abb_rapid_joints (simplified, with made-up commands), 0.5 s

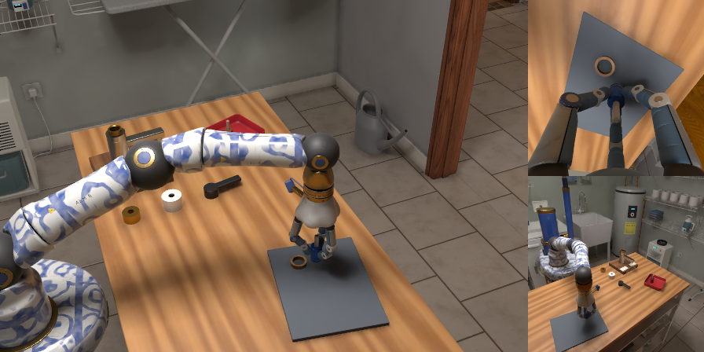R joints 161 -67 120 42 53 90 -11, 687 11 911, -1 1 -100, 100 -10 -1, 19, tips 0 -17 146, 15 9 146, -15 8 146. Torso joints 473. Base. Camera 401 -929 1847, 15 78 -60, 98 -21 -3
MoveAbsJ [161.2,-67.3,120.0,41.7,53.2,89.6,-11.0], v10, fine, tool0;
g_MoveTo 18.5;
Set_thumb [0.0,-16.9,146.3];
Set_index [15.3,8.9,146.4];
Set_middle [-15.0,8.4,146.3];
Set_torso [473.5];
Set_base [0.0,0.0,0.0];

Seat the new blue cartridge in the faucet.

MoveAbsJ [144.7,-57.5,116.6,62.0,49.0,86.2,-20.3], v200, fine, tool0;
g_MoveTo 3.7;
Set_thumb [0.0,4.1,135.3];
Set_index [-10.2,-6.6,128.9];
Set_middle [10.5,-5.0,128.8];
